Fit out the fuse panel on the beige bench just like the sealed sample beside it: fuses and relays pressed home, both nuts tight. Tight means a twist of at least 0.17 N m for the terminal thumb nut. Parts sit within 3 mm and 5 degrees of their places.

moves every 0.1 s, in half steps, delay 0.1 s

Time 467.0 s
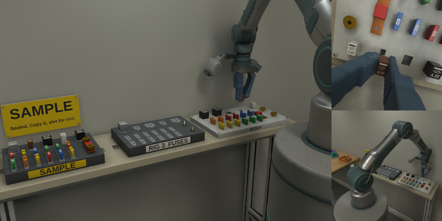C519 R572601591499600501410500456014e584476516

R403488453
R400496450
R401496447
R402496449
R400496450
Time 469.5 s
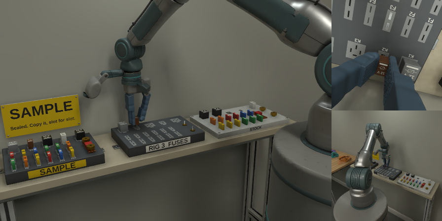C519 R473608541500600500410500456014e532486491

hold
hold
R504498499
R506498501
R506498501
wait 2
R503498500
R503500500
R503508500
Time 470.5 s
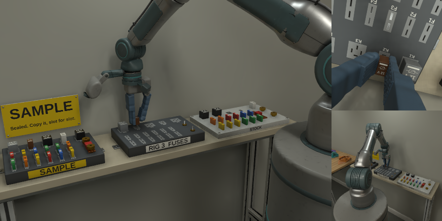C519 R474608541500600500410500456014e532486492

R502514499
R502510499
hold
hold
R503514500
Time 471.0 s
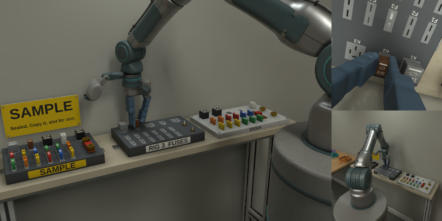C519 R474610541500600500410500456014e531487492

R503526500
R503526500
hold
hold
R502506499
R503498498500500500510
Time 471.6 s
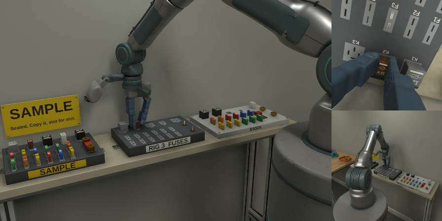C519 R474612541500600500410500456014e531489493

R503496498
hold
hold
R504496499
hold
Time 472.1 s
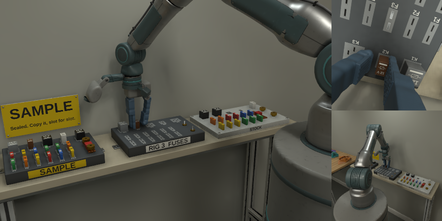C519 R473612541500600500410500456024e531488492

hold
R502458499
R502428499
R506434501
R515474504
R539498519
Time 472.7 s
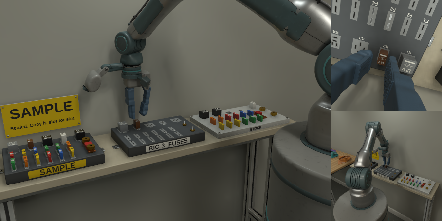C519 R474602541500600500410500456024e534482491

R567500533
R589496543
R596494545500500500512
R596496545
R596498545
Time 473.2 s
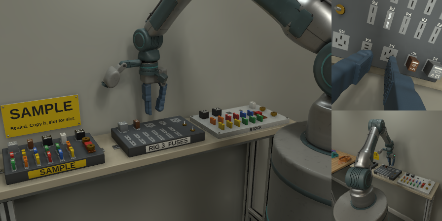C519 R494602552499600500410499456036e544477496

R596498545
R596498545
R596498545
R596498545
R595502544
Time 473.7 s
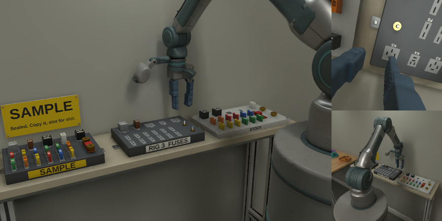C519 R516602563499600500410499456036e557474503

R589508543
R572520533
R550528523
R524520509
R508506501
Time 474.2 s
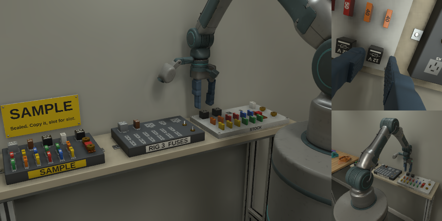C519 R534607573500600499410499456036e564477510

hold
hold
hold
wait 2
R498498497
hold
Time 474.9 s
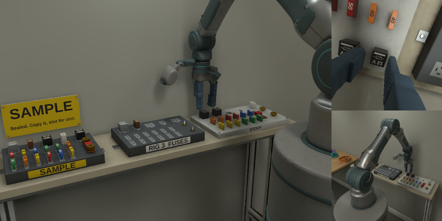C519 R534607573500600500410500456036e564477509

hold
hold
R499502498
R499510498
R502530499
R504546499
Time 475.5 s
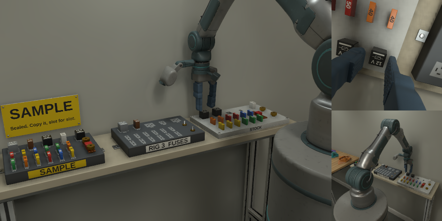C519 R534609573500600500410500456036e563479511

R506538501
R504518499
hold
hold
hold
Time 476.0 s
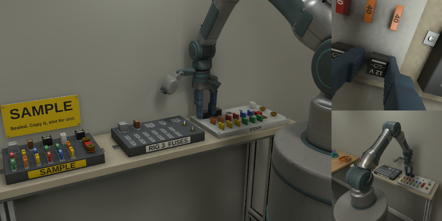C519 R535616573500600500410500456036e563482513

R500498500502500499464
hold
R500498497500500500500
hold
hold
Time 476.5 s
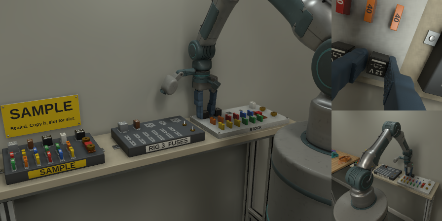C519 R535616573500600500410500456027e563482513

hold
hold
hold
R499452498
R494410495
R472402483
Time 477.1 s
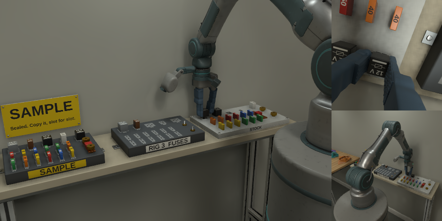C519 R534607573500600500410500456026e564477510

R446434468
R421470457
R407488452
R402498449
R402496449
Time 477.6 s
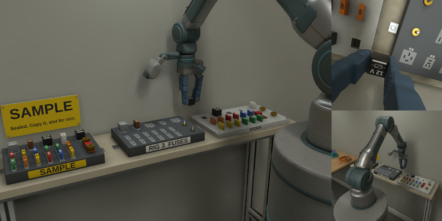C519 R515599563501600500410501456026e555473501

R403496447
R405496449
R406498451
R409502451
R425518459
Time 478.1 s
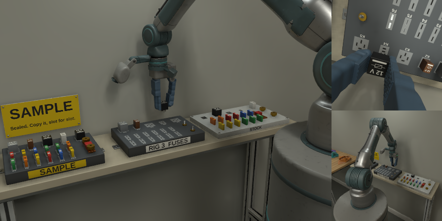C519 R489600549501600500410501456026e543477494

R444534469
R472542483
R491536494
R502520499
hold
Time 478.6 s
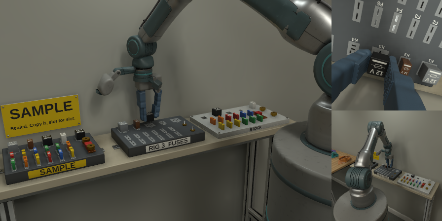C519 R483608546500600500410500456026e537483494

hold
hold
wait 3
R506498501
hold
hold
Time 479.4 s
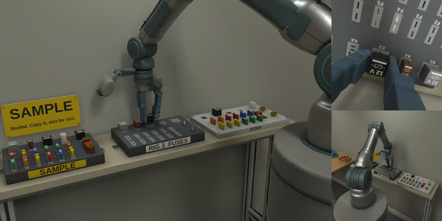C519 R483608546500600500410500456026e537483494

hold
hold
R503498500
R503506500
R502514499
R502512499
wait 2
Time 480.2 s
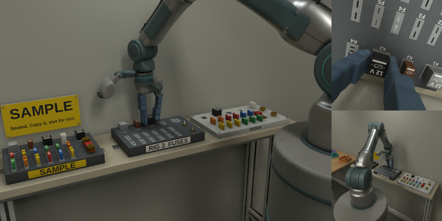C519 R483610546500600500410500456026e536484495

R502514499
R502524499
R502524499
hold
hold
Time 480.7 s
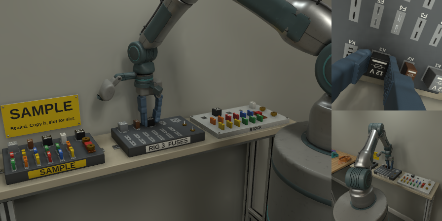C519 R483612546500600500410500456026e536486496

R502504499
R502498499500500500510
R502496499
hold
hold
hold
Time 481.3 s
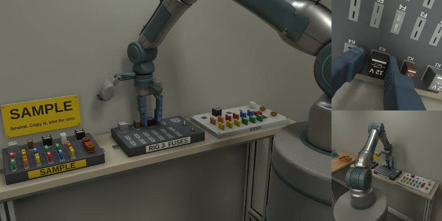C519 R483612546501600500410501456037e536485495

hold
R504496499
hold
hold
R504496499
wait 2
R504458499
R504428499
R507432502
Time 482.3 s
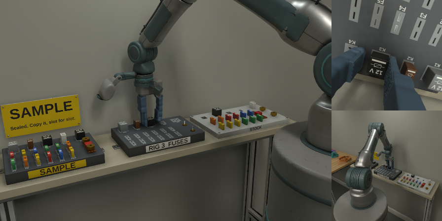C519 R484605546500600500410500456037e538481494

R516474505
R547498523
R581500539
R606496548
R611496552501500502487
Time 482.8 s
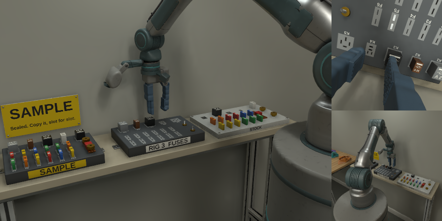C519 R497602553500600500410500456037e546476497

R611498552500500500500
R608498551
R610498550
R608498551
R610498550
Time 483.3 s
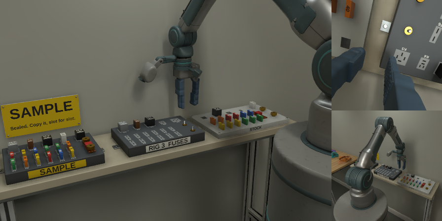C519 R522602566500600500410500456037e560474505

R608496551
R608496551
R608496551
R610498550
R608498551
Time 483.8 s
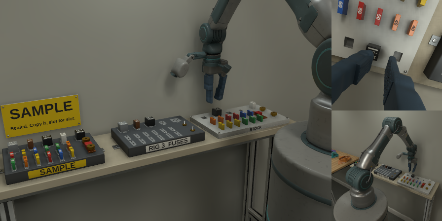C519 R552602581500600500410500456024e575474512

R607498550
R607500550
R607502550
R603510548
R586520538
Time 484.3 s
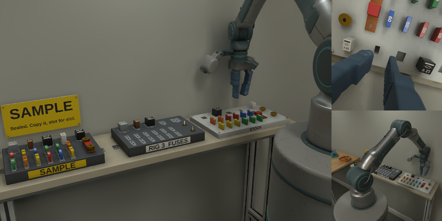C519 R577602594500600500410500456024e589480519

R563526528
R532518513
R510506503
hold
hold
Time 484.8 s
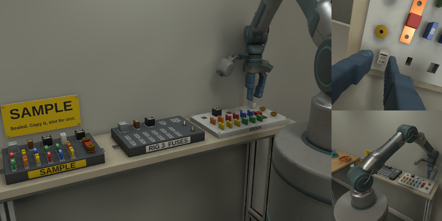C519 R588607599500600500410500456024e593485523

hold
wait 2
R496498495
hold
hold
R499496498
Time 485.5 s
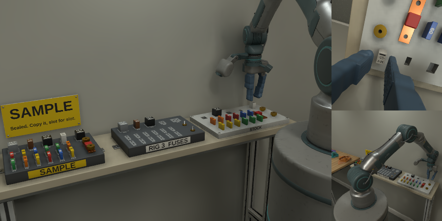C519 R587607599500600500410500456024e593485522

hold
hold
R501502494
R502512493
R504532495
R503546498
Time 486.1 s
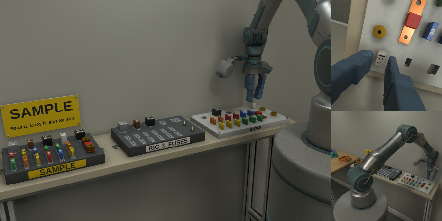C519 R588612598500600500410500456024e593486523

R504538499
R504516499
R503500498
R500498497
hold
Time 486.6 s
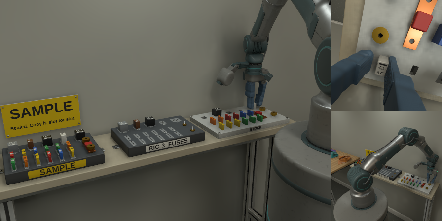C519 R588616599500600500410500456024e593490525

R499498498500500500476
hold
hold
hold
hold
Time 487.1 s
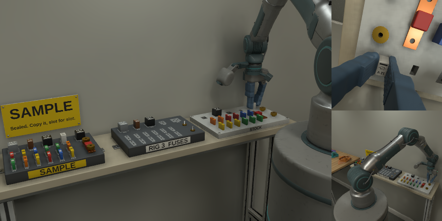C519 R588616599500600500410500456014e593490525

hold
R499450496
R494410495
R470400483
R442434469
R416468458
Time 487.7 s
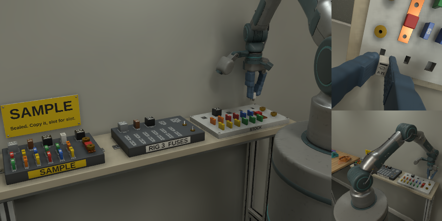C519 R583600596500600501410500456014e591479519

R405488453
R402496449
R402496449
R402496449
R402498449
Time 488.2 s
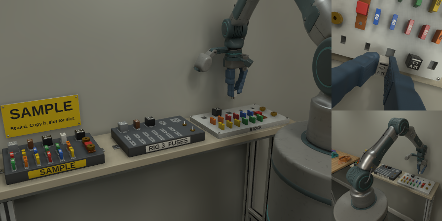C519 R561599585501600500410501456014e578474512

R402496449
R402496449
R402496449
R402498449
R401498451
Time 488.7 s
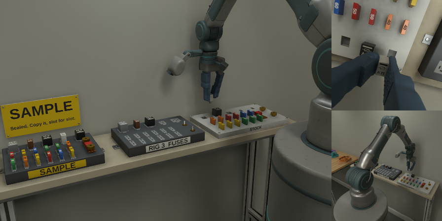C519 R536599572501600500410501456014e565472506

R401498451
R403498450
R402498449
R402496449
R404500452
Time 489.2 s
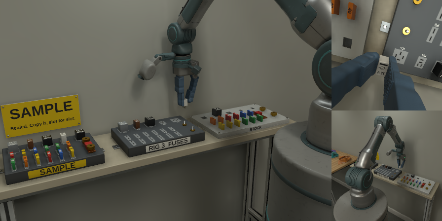C519 R509599559501600500410501456014e552473499

R423518460
R443538470
R470544483
R490536493
R500518497
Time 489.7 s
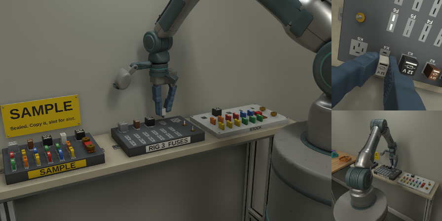C519 R496607552501600500410501456014e543480498

hold
hold
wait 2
R503498500
hold
R504498499
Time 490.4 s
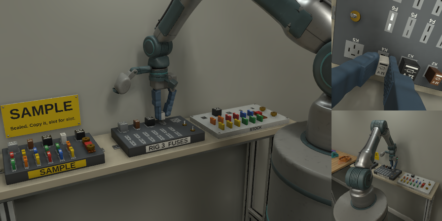C519 R496608552500600500410500456014e543480498

hold
hold
hold
R501500502
R501502502
R501508502
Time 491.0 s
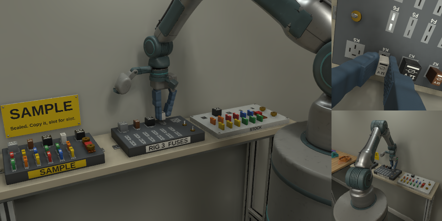C519 R496609552500600500410500456014e543481498

R502512499
R502510499
hold
R502504499
hold
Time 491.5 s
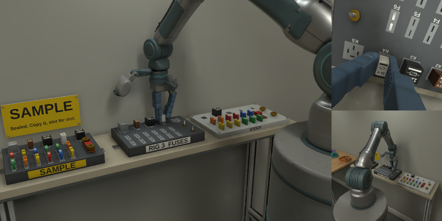C519 R496610552500600500410500456014e543482499

hold
R502514499
R502524499
R502526499
hold
hold
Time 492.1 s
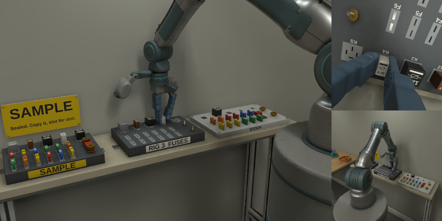C519 R496612552500600500410500456014e542483500

R502506499
R502498499501498502510
hold
R502496499
hold
R502496499
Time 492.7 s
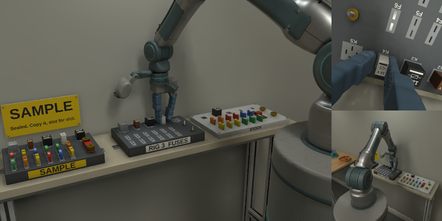C519 R496612552500600500410500456024e542482499

hold
hold
R500460497
R502428499
R506434501
R519474506
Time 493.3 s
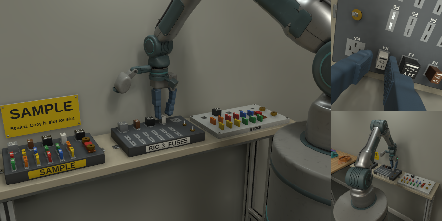C519 R496603552500600501410500456024e545476496

R546498521
R572500536
R592496543
R595496544500500500512
R595498544
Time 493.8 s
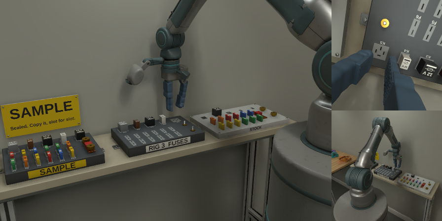C519 R511602560499600500410500455024e554474501

R593498545
R593498545
R593498545
R591504545
R585510541
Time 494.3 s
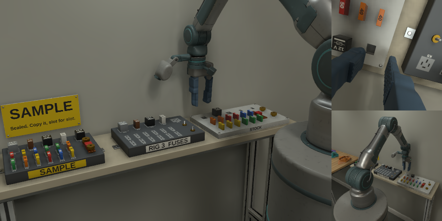C519 R534602572499600500411499455036e566474508

R568520531
R548526521
R524518509
R508506501
hold
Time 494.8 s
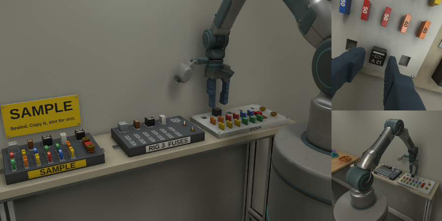C519 R547607579499600500410500455036e571477513

hold
hold
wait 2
R498496497
hold
R498496497
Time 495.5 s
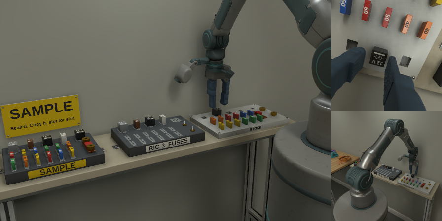C519 R547607579500600500410500456036e571477513

hold
hold
R499502498
R499510498
R502532499
R504546499
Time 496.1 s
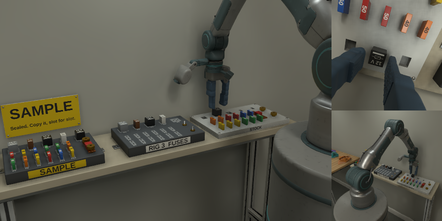C519 R547612579500600500410500456036e570479514

R506538501
R504518499
hold
hold
hold
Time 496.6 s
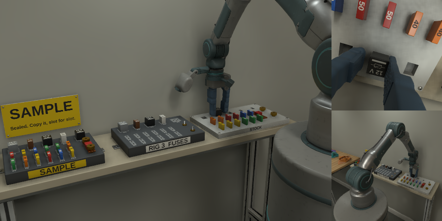C519 R548616579500600500410500456036e570482516

R500498497500500500464
hold
hold
hold
hold
hold
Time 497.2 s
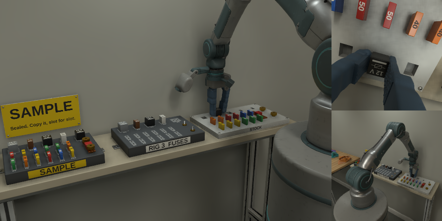C519 R548616579500600500410500456026e570483516

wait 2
R499450498
R494410495
R471402482
R445436466
R421468457
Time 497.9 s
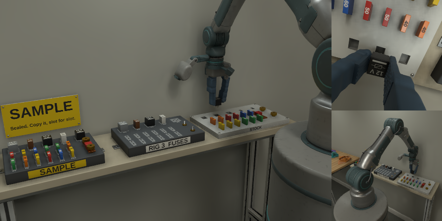C519 R544601577499600501410500456026e570473509

R409486451
R403496447
R403498447
R405498449
R410500450
